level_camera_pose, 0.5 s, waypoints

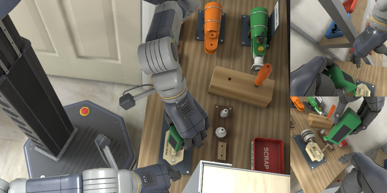R 20 936 179, 0 100 0, 95 0 31, 96, tips 15 -12 123, 24 105 124, 6 106 125, -10 40 66, -21 39 60. L 88 850 277, 0 100 1, -61 -1 79, 36, tips 15 -23 124, 21 -74 126, 4 -75 126, -12 -67 122, -28 -69 109. Base. Camera 1935, 1 91 41, 100 -1 0
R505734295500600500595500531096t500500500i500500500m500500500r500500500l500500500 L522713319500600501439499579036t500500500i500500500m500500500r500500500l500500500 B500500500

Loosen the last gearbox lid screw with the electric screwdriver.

L521716316500600501439499579021t503471490i499519495m500511497r500501500
